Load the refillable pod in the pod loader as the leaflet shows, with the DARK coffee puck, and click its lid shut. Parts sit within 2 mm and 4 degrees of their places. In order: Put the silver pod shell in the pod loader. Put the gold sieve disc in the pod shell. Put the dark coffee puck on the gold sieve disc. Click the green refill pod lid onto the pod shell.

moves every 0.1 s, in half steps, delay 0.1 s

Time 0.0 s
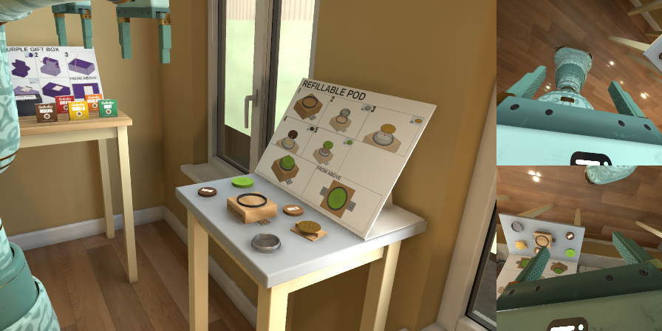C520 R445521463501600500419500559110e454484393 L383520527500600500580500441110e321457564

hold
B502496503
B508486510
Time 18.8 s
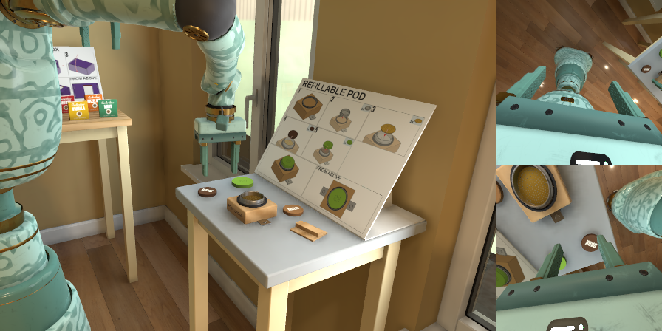C520 R483586469500600500406500467060e483496405 L398520530500600500586500449110e334457561

R480544517e512510542
R493532505
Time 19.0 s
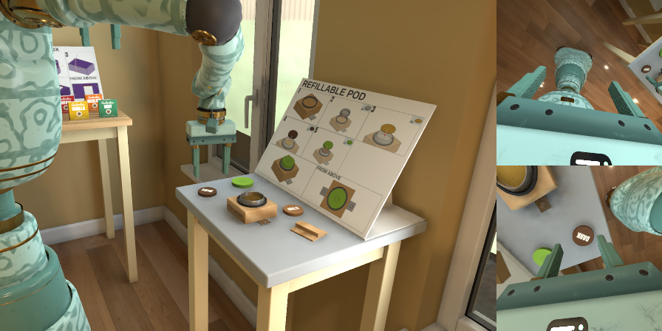C520 R479590474500600500406500467060e485498411 L398520530500600500586500449110e334457561

R498516499
hold
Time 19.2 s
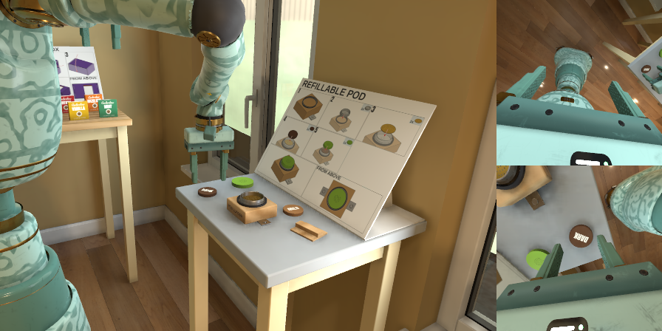C520 R478594474500600500406500466060e486499414 L399520530500600500586500449110e334457561

hold
R500498500
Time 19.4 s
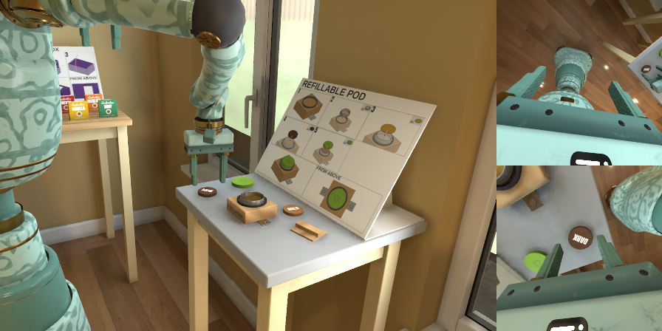C520 R478594474500600500406500467060e486499415 L398520530500600500586500449110e334457561

hold
hold
hold
R500498500
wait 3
R498508499
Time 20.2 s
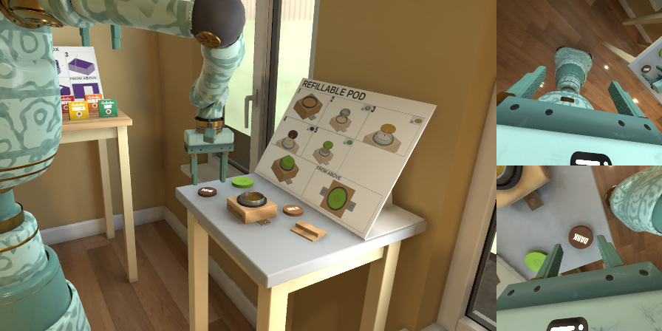C520 R478594474500600500406500466060e486499414 L398520530500600500586500449110e334457561

R496518499
R496524499
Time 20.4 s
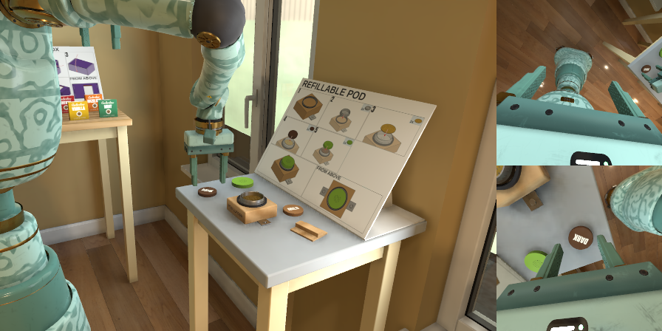C520 R478595474500600500406500467060e486499415 L398520530500600500586499449110e334457561

R497524500
R500518500
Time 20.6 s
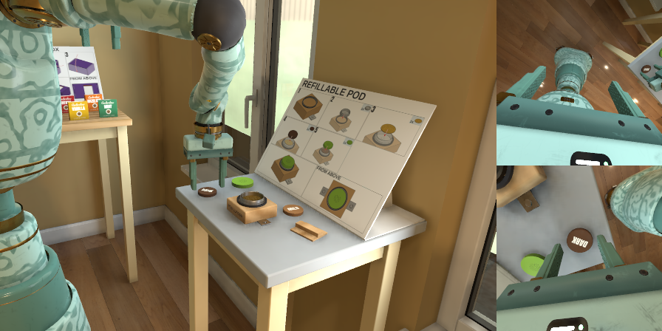C520 R477598474500600500406500466060e486500416 L398520530500600500586500449110e334457561

R498512499
hold
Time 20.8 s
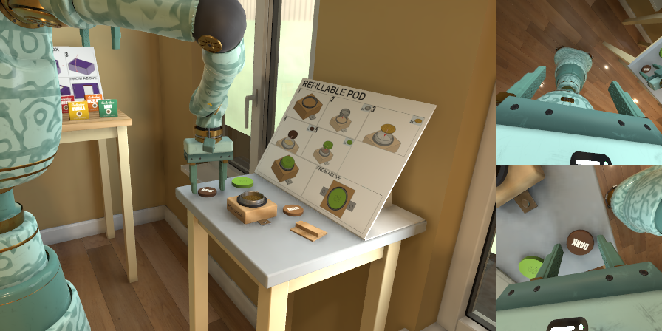C520 R477600474500600500406500467060e486501417 L398520530500600500586500449110e334457561

hold
hold
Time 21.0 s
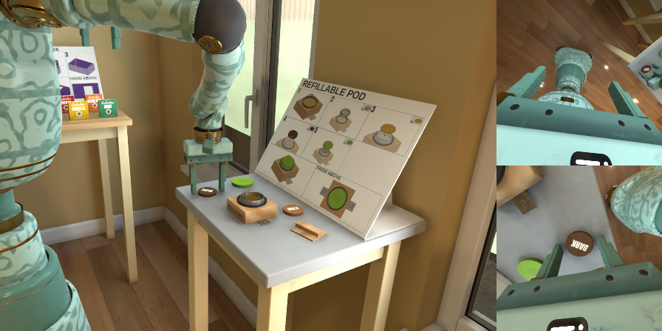C520 R477600474500600500406500466060e486501417 L398520530500600500586500449110e334457561

R500500500500500500482
hold
hold
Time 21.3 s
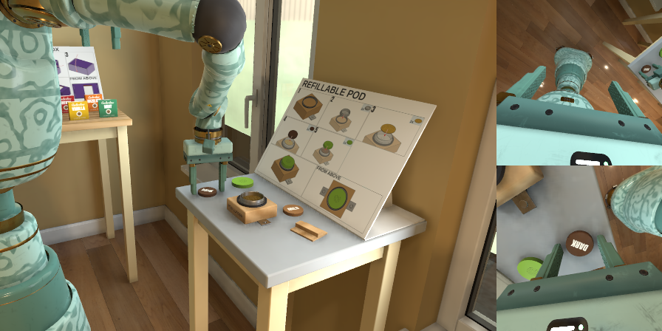C520 R477600474500600500406500467049e486501417 L398520530500600500586500449110e334457561

R500498500
hold
R500498500500500500496
hold
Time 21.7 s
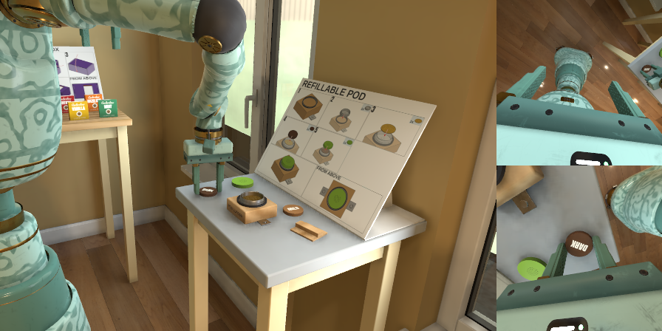C520 R477600474500600500406500466046e486501417 L398520530500600500586500449110e334457561

hold
R500486500
R500470500
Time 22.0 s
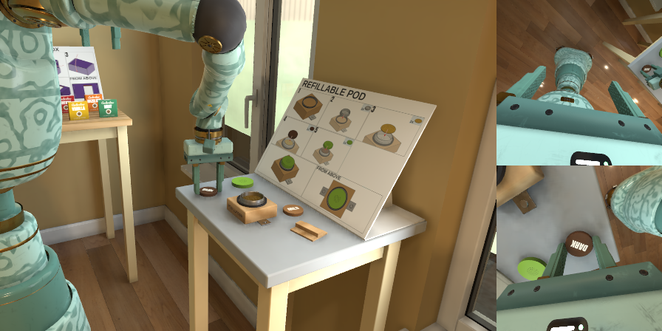C520 R477600474500600500406500466046e486501417 L398520530500600500586500449110e334457561

R498446499
R502428494
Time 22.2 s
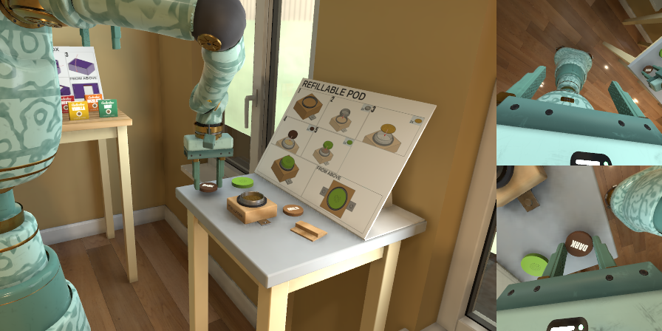C520 R478596474500600500406500466046e486500416 L399520530500600500586500449110e334457561

R521426479
R545438460
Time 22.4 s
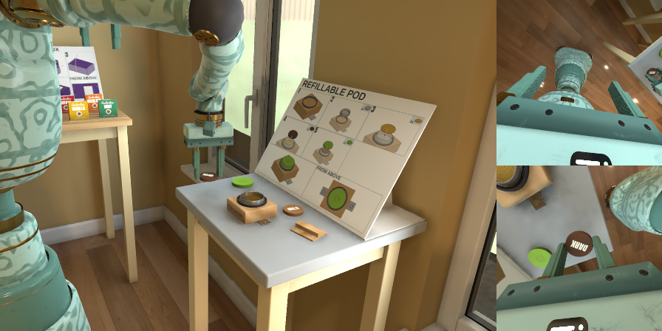C520 R478588474500600500406500466046e485498412 L398520530500600500586499449110e334457561

R565464443
R574488432
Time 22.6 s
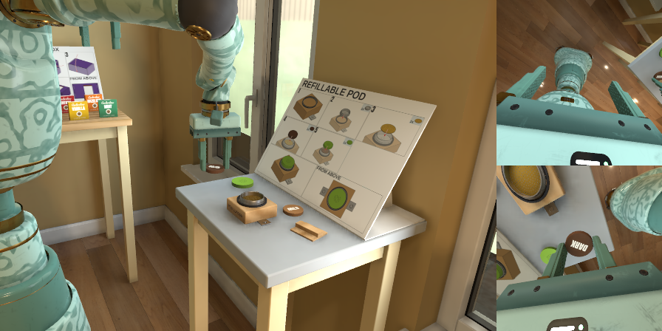C520 R484582469500600500406500466046e483495405 L398520530500600500586499449110e334457561

R578498430
R574500432
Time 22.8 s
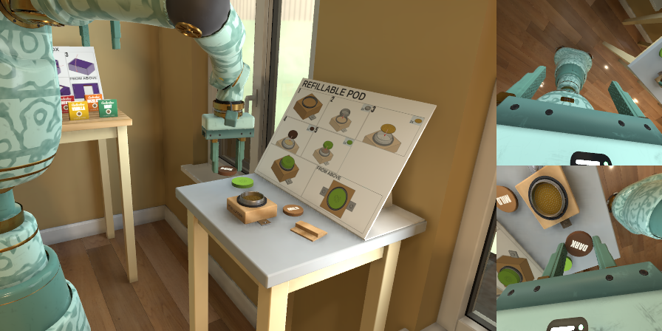C520 R491582462499600500406500466046e481494399 L398520530500600500586499449110e334457561

R565506440
R553512451
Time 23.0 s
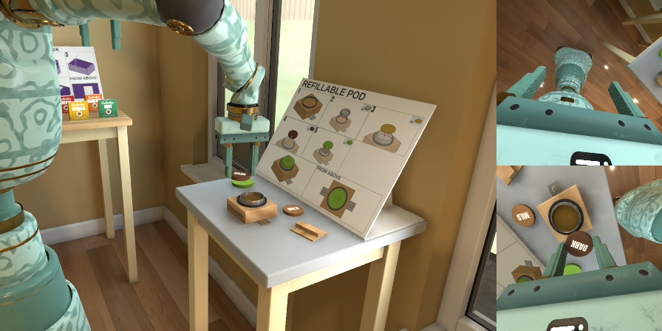C520 R499582455499600500406499466046e478493395 L398520530500600500586499449110e334457561

R533516471
R515518486
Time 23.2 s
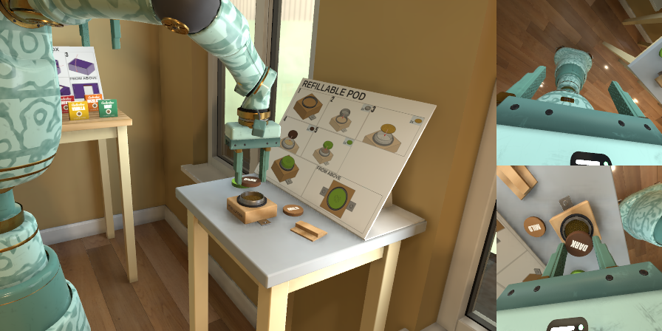C520 R504584450499600500406499466046e477493393 L398520530500600500586499449110e334457561

R504514495
hold
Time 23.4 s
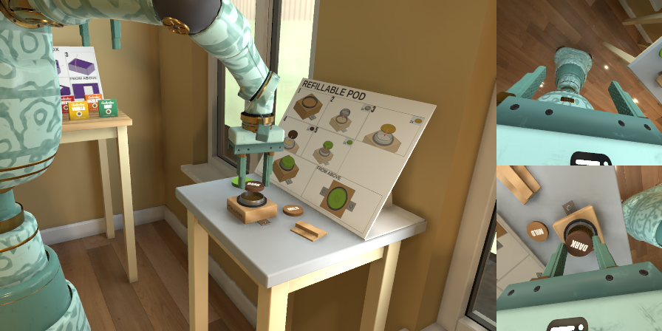C520 R505586449500600500406500466046e477493393 L399520530500600500586499449110e334457561

hold
hold
R497506500
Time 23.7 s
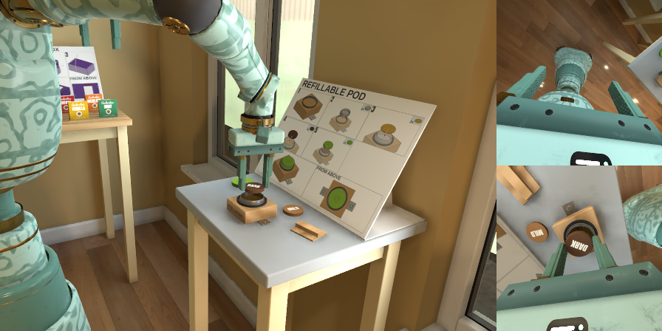C520 R505586449500600500406500466046e478493394 L398520530500600500586500449110e334457561

R494512500
R496516499
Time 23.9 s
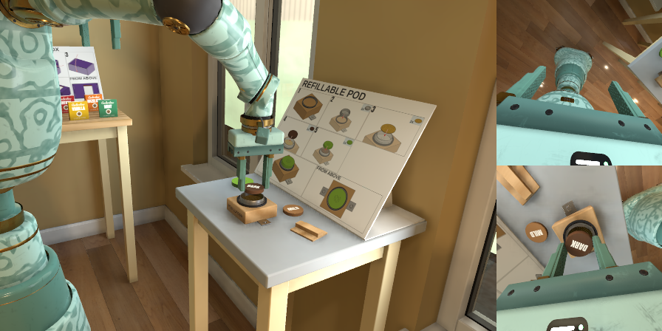C520 R505587449500600500406500466046e478493394 L398520530500600500586500449110e334457561

R497516500
R500512500
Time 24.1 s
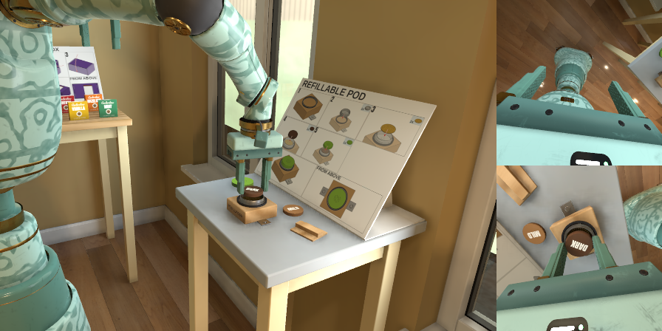C520 R505589449500600500406500466046e478494394 L398520530500600500586500449110e334457561

R500508500
hold
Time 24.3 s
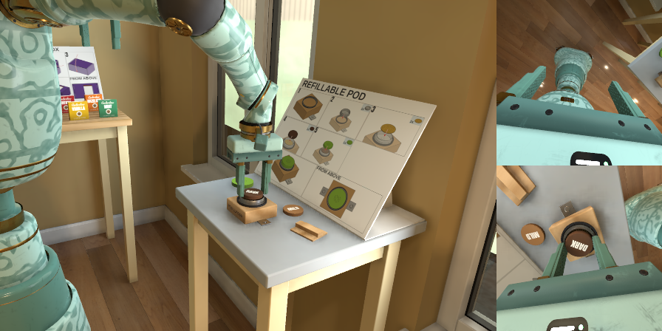C520 R505590449500600500406500467046e478494395 L398520530500600500586500449110e334457561

hold
hold
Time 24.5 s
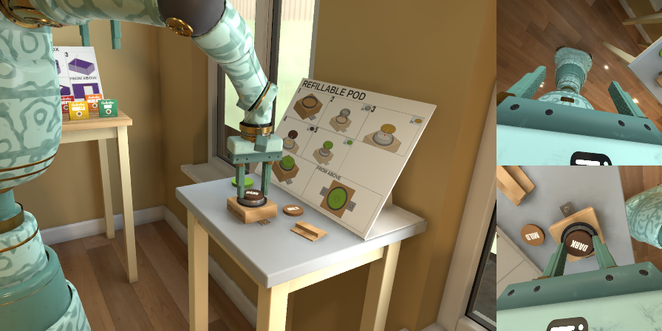C520 R505590449500600500406500466046e479494396 L398520530500600500586500449110e334457561

R500500500500500500526
hold
hold
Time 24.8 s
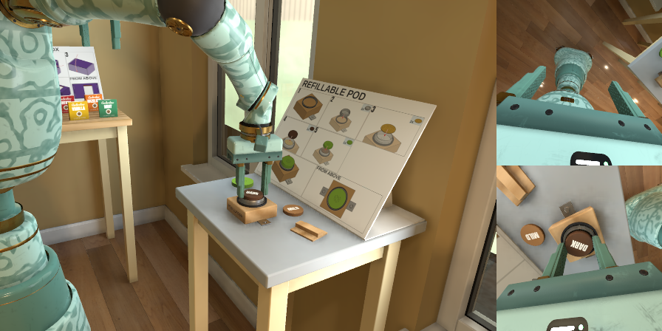C520 R505590449500600500406500467047e479494396 L398520530500600500586500449110e334457561

R498498499
hold
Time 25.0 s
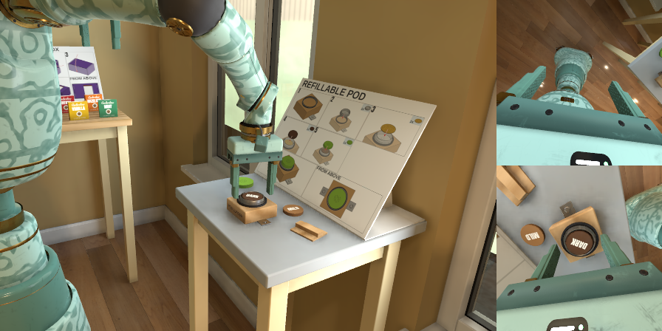C520 R505590449500600500406500467072e479494396 L398520530500600500586500449110e334457561

hold
hold
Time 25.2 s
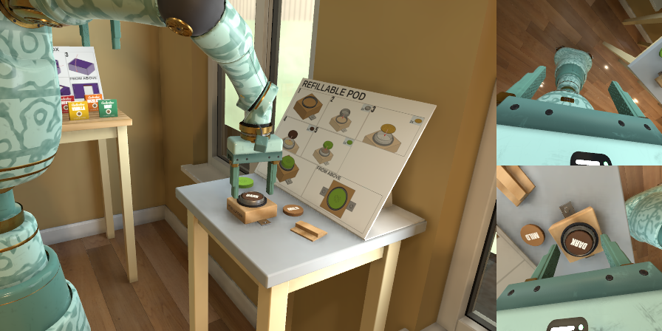C520 R505590449500600500406500466072e479494395 L398520530500600500586500449110e334457561

R499488502
R498476509
R495472533
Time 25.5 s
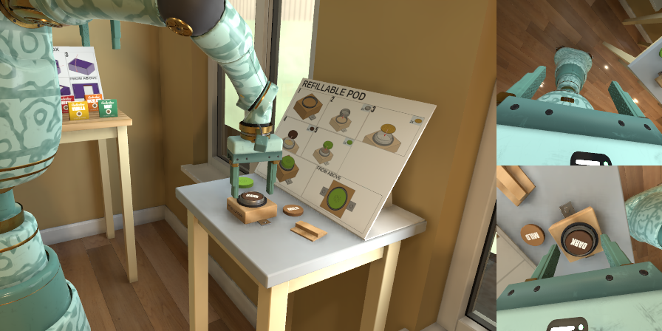C520 R505590449500600500406500466072e478494395 L399520530500600500586500449110e334457561

R493476560
R491486584
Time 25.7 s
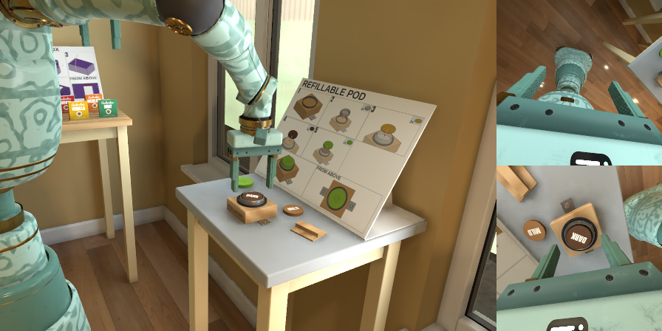C520 R504587452500600500406500467072e479494396 L398520530500600500586500449110e334457561

R489494596
R486498602e533506584
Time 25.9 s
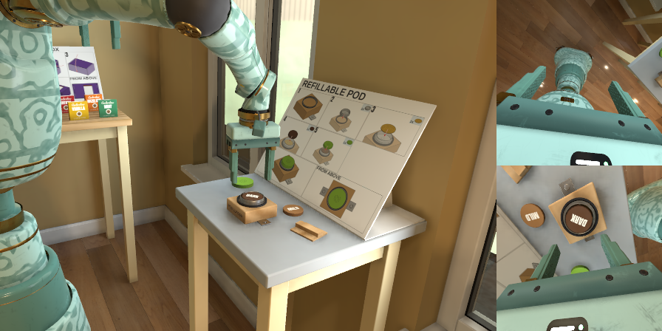C520 R503585460500600500406500467072e481495401 L398520530500600500586500449110e334457561

R488498600
R490500600
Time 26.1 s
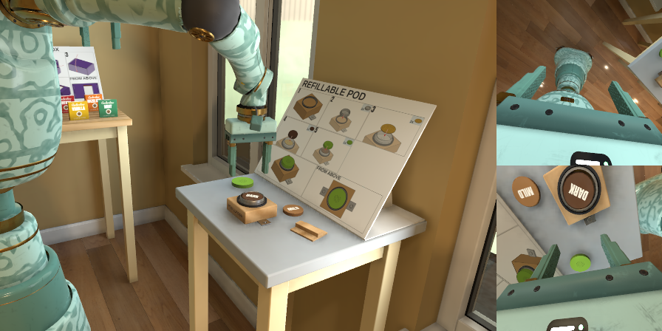C520 R502585471499600500406499467072e485496409 L399520530500600500586500449110e334457561

R487512592
R491528569
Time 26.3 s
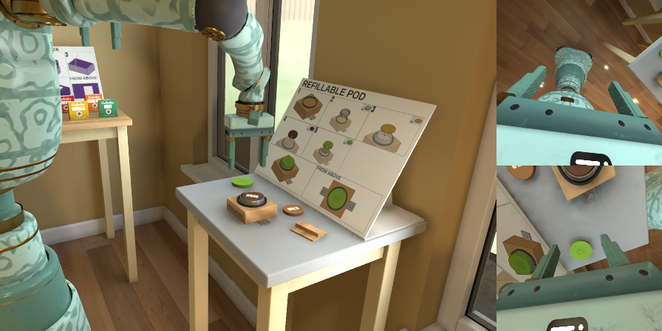C520 R501585481500600500406500467072e487496419 L398520530500600500586500449110e334457561

R495540543
R498540517
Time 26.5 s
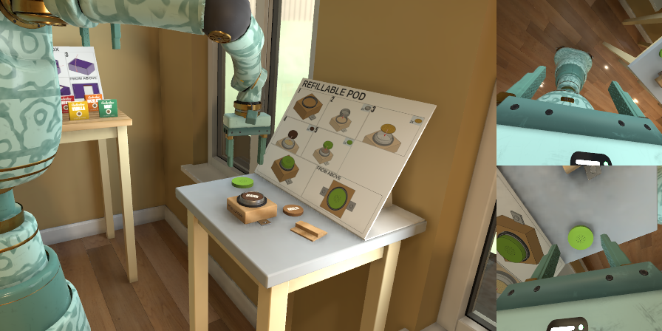C520 R500588490499600499406499467072e488497427 L398520530500600500586500449110e334457561

R499528504
R498514499
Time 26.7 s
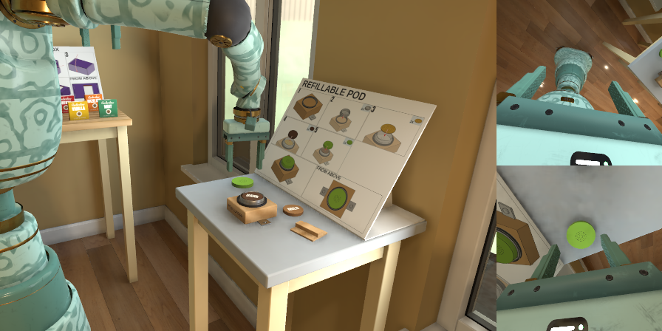C520 R500592492499600499406499467072e488500431 L399520530500600500586500449110e334457561

R498504499
hold
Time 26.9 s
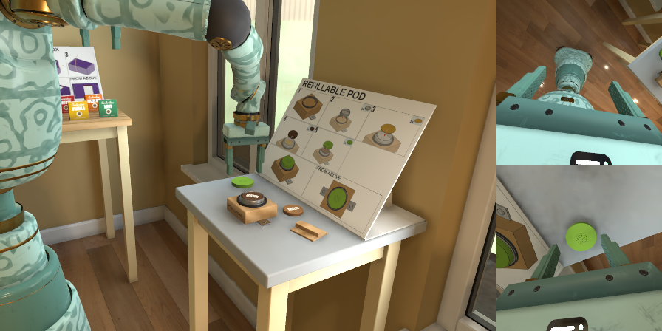C520 R500594492500600500406499467072e488500431 L399520530500600500586500449110e334457561

hold
R498508499
R497518497
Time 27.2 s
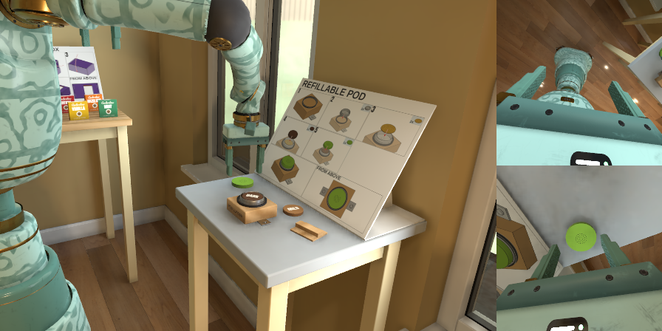C520 R500594492500600500406500467072e488500431 L398520530500600500586500449110e334457561

R496524499
R497524500
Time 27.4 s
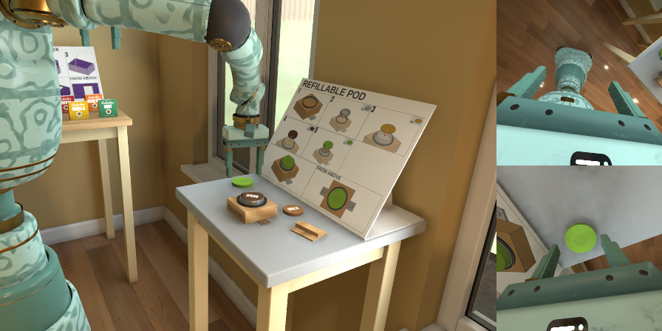C520 R499596492500600500406500467072e488501432 L398520530500600500586499449110e334457561

R498520499
R498514499
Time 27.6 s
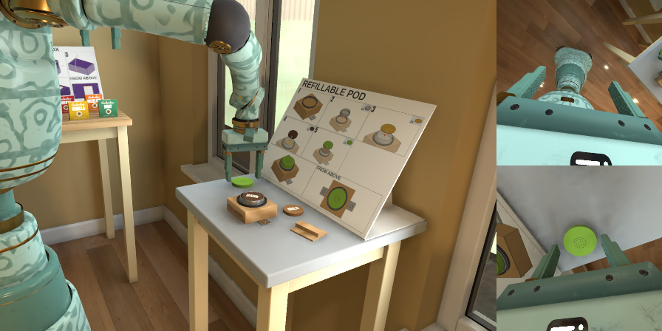C520 R499599492500600500406500467072e488502433 L398520530500600500586500449110e334457561

hold
hold
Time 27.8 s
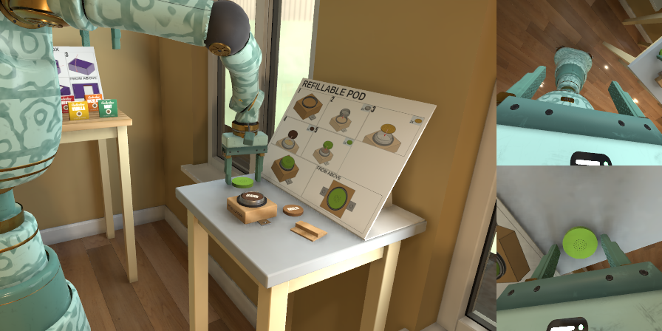C520 R499600492500600500406500466072e488503433 L398520530500600500586499449110e334457561

hold
R500498500500500500470
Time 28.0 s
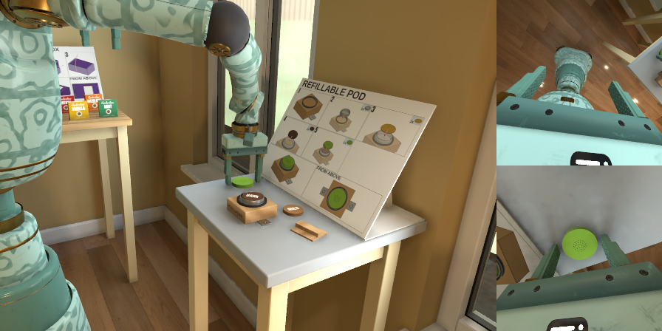C520 R499601492500600500406500467072e488503434 L398520530500600500586500449110e334457561

hold
hold
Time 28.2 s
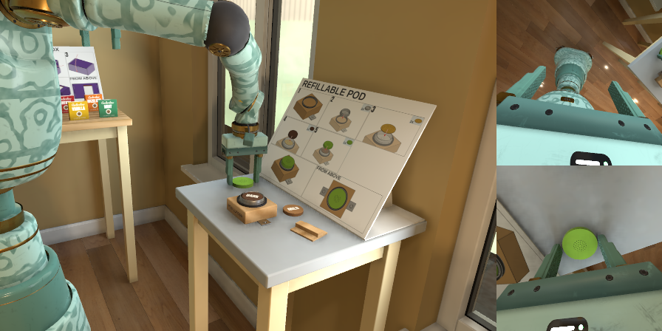C520 R499601492500600500406500467058e488503434 L398520530500600500586500449110e334457561

hold
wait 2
R498486499
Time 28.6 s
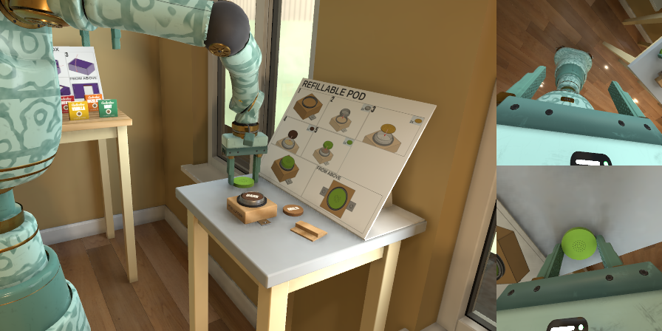C520 R499600492500600500406500466057e488503434 L398520530500600500586500449110e334457561

R498466499
R500438497
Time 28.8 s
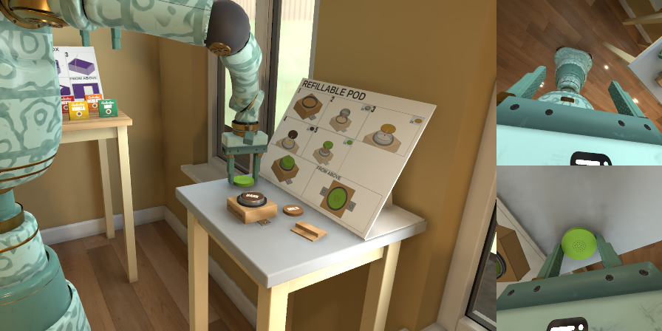C520 R499599492500600500406500467057e488503433 L399520530500600500586500449110e334457561

R501420490
R505424460
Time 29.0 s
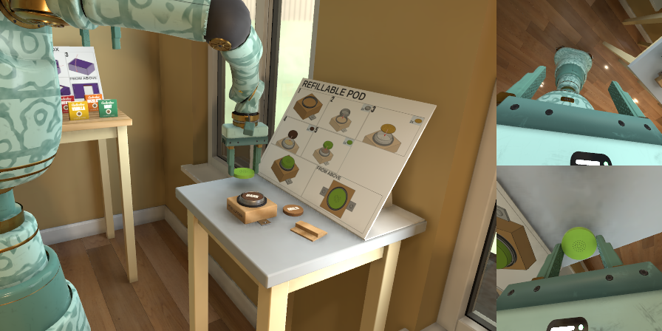C520 R499592491500600500406500467057e488501431 L399520530500600500586500449110e334457561

R509446426
R512472400
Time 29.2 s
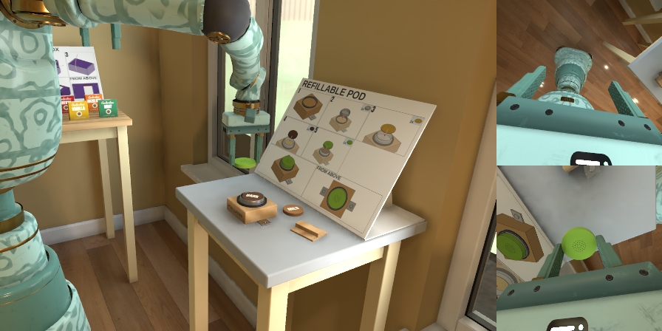C520 R500584486500600500406500467057e488497425 L398520531500600500586499449110e334457561

R516490390
R516498387
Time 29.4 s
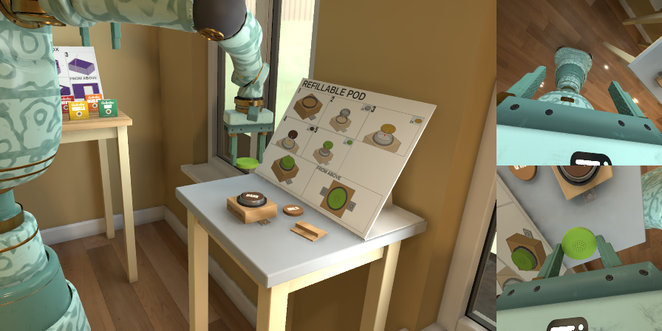C520 R501582476500600500406500466057e486496414 L398520530500600500586499449110e334457561

R515500391
R513504403
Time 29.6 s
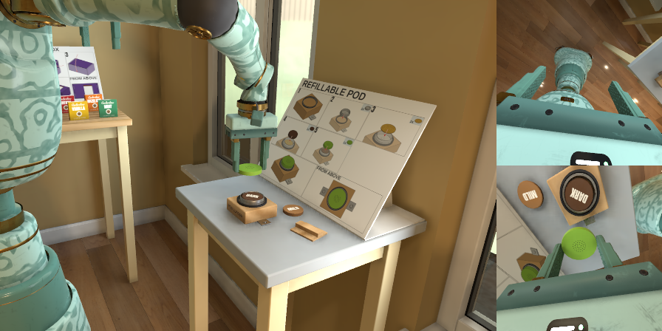C520 R503582464500600500406500466057e483495405 L399520530500600500586499449110e334457561

R511510420
R506518450
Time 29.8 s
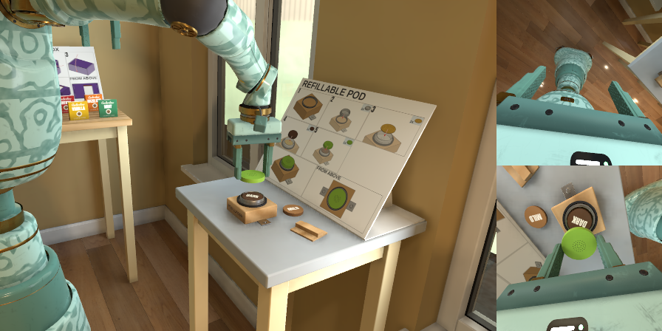C520 R504583454500600500406500466057e479494397 L398520530500600500586499449110e334457561

R502520476
R501514493
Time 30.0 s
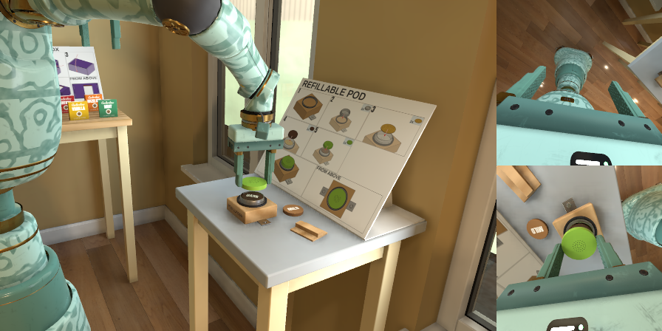C520 R505585450500600500406500466057e477493393 L398520530500600500586499449110e334457561

hold
hold
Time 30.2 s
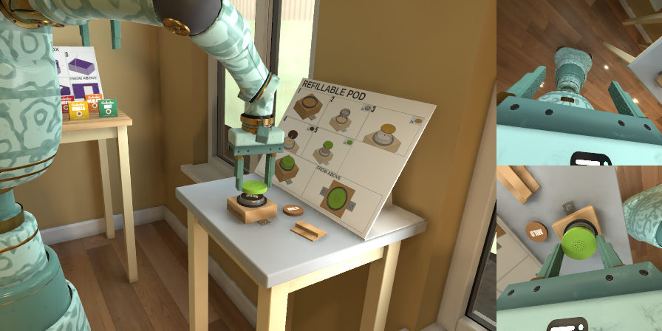C520 R505586449500600500406500466057e478494394 L399520530500600500586499449110e334457561

hold
R497508500
R497516500
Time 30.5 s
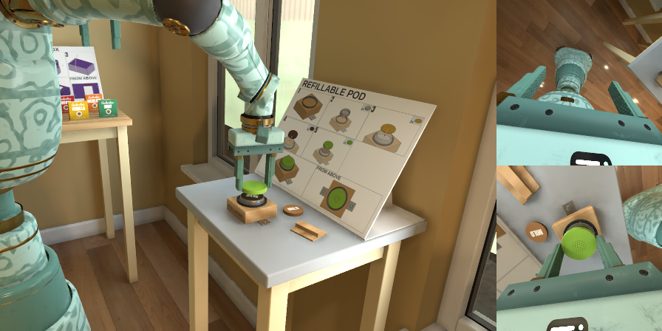C520 R505586449500600500406500466057e478494394 L398520530500600500586500449110e334457561

R498518499
R498516499
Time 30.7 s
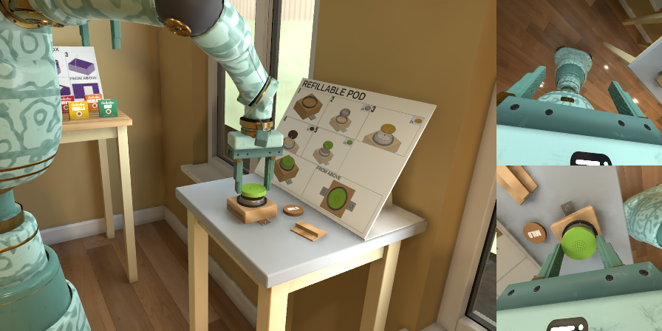C520 R505588449500600500406499466057e478494394 L398520530500600500586500449110e334457561

R498514499
R497510500
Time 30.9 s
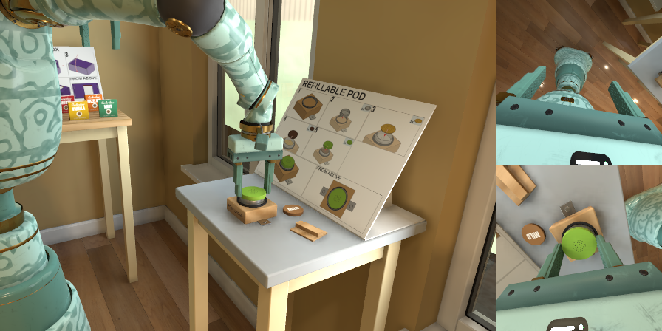C520 R505590449500600500406500466057e478494395 L398520530500600500586500449110e334457561

R498510499
R500512500
